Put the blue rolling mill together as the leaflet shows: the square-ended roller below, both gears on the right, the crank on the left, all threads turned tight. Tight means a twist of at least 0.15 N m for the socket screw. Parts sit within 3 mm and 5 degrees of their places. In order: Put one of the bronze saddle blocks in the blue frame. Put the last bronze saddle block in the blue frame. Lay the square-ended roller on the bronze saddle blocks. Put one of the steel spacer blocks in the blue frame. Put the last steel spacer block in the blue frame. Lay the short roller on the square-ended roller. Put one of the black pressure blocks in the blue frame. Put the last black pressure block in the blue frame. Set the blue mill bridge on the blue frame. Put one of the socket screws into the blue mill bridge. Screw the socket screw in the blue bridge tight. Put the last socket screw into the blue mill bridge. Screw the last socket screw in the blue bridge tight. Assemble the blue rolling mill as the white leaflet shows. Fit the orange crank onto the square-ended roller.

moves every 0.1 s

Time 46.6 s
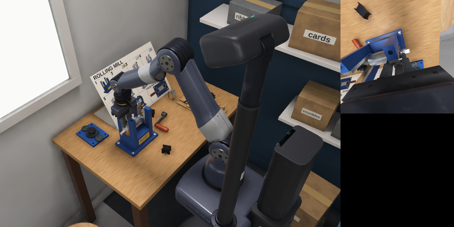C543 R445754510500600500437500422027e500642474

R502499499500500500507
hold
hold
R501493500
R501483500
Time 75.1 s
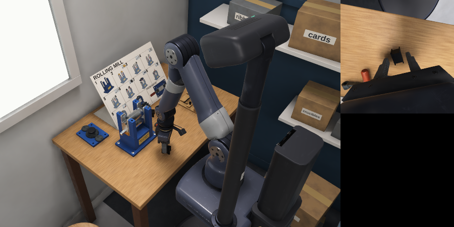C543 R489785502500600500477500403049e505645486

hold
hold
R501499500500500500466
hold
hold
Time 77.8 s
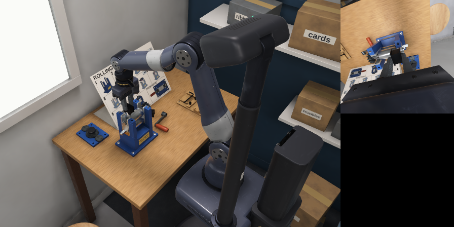C543 R448729509500600500438500421026e511633466

R492511502
R499506501
R501501500500500500500
R502499499
hold
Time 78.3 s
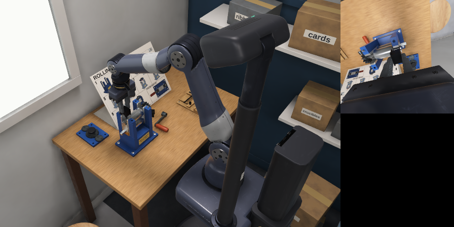C543 R446732510499600501438500422026e508635468

hold
hold
R501504500
R500510499500501500500
R500512499
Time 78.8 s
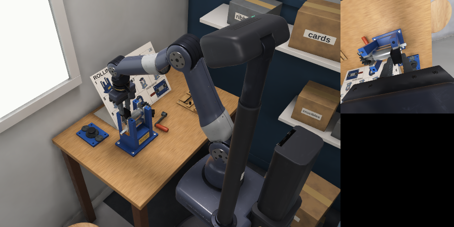C543 R445736509500600501437500422026e507635468

R501511500
R502513500
R502517499
R502514499
R502509499
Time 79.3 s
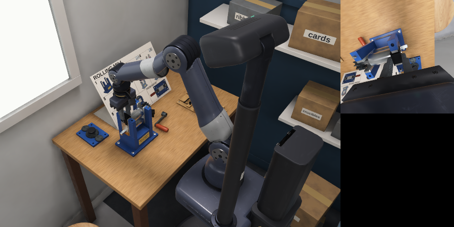C543 R445743510499600501437500422026e504638470

R502504499
hold
hold
R502499499499500500510
R502499499499500500507
R502499499500500500500
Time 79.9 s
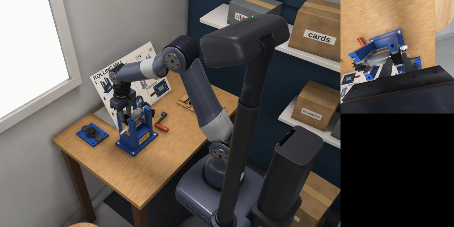C543 R445744510499600500437500422033e504638471

hold
R501498500
R501488500
R502477503500499500515
R508470516500497500500
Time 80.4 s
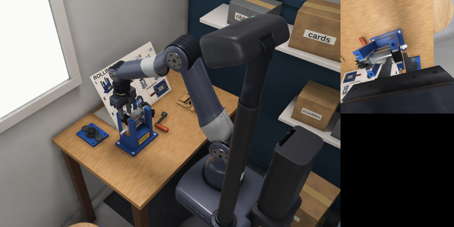C543 R446739510499600501438500422038e506637470

R514470531500494500500
R518476542500492500500
R520484547500491500500
R521492549500490500500
R522498550500490500500
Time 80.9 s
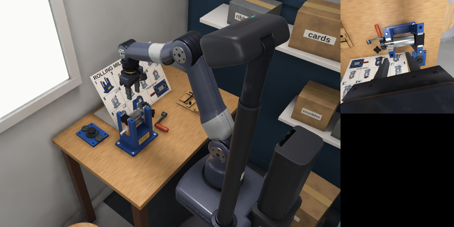C543 R455728532499600500450500413048e511637477

R521508549500490499500
R519519545500489499500
R516532537500489500500
R513542527501489500500
R509548520501490500500
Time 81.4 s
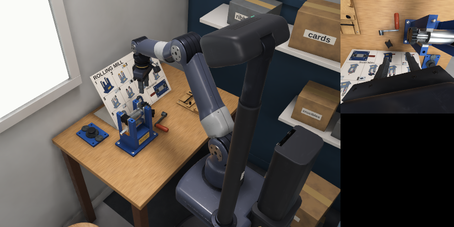C543 R464741554500600499469499405048e509647493

R508551516501490500500
R507552515501491500500
R507549513500491500500
R506543511500492500500
R505535509501494500500
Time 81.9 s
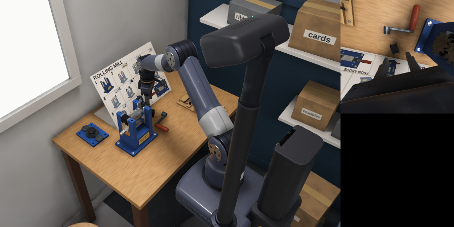C543 R467769563500600499486499401048e505662505

R503525505
R502515502500499500500
R501507500
hold
hold
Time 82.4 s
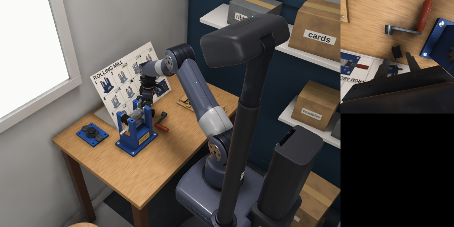C543 R468777564500600500489500401048e504667508

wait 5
R501498499
hold
hold
hold
R500506500
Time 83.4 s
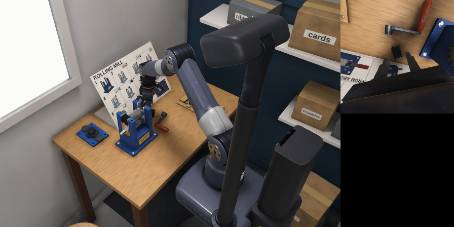C543 R468777564500600500489500401048e504666508

R501512499
R501516499
R501515500
R500512500
R501508499
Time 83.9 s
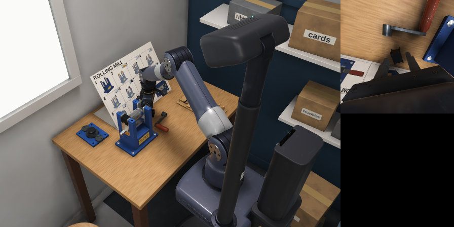C543 R468785564501600500489500401048e503671510

hold
hold
hold
R500499500500500501466
hold
hold
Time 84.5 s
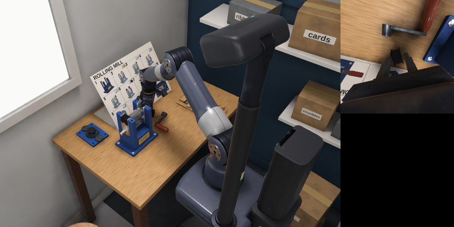C543 R468785564500600500489500401035e503671511

hold
hold
hold
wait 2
R501489499
R501476499501501500500
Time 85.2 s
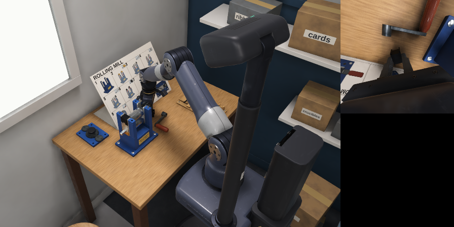C543 R468784564500600499489499401026e503671510

R500461498501503500500
R500452495500506500500
R499446493500508500500
R499446491500510500500
R498447490499512500500
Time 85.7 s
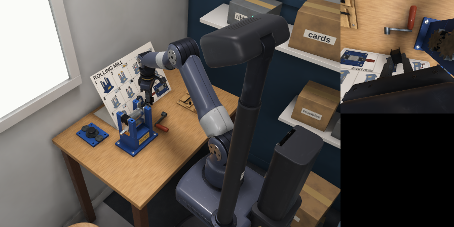C543 R468759562500600501477501403026e508656501

R498447489499512500500
R498448487500512500500
R498449483500513500500
R497458473500513500500
R494468463500513500500
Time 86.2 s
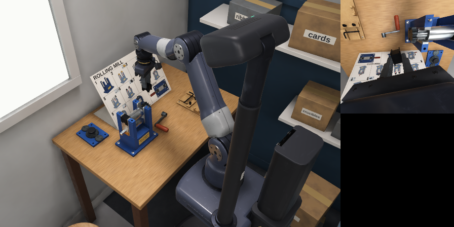C543 R466732552500600500454500411026e513643489

R493481454500513500500
R493494452499512500500
R494503460499509500500
R496507472500506500500
R498510486500503500500
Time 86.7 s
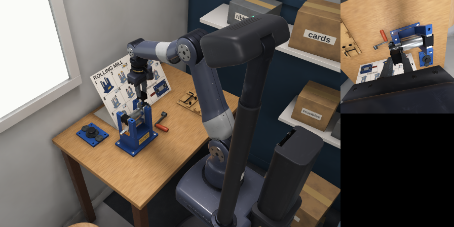C543 R462729531500600500438500422026e515635475

R500510495
R501506500
hold
hold
hold
hold
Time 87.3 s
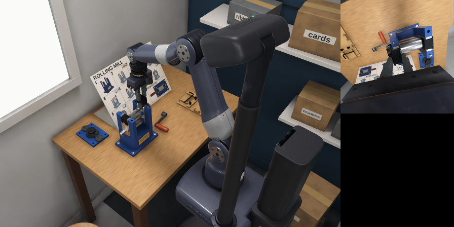C543 R462733530500600500437500422026e514635476

R500504500
R500509501499500501500
R500511501
R501511500
R501514500
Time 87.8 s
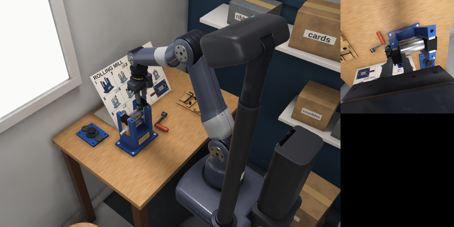C543 R462738530499600499437499422026e513637478

R501516500
R502513500
R502509499
hold
hold
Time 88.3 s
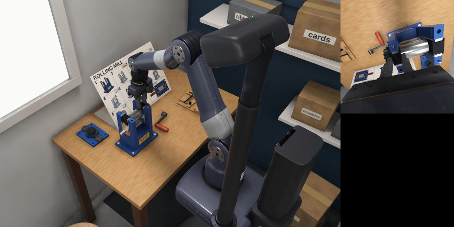C543 R462744530499600499437499422026e511638480

hold
R501499499500499500510
R501499499500499500507
R501499500500500500500
hold
R501494500
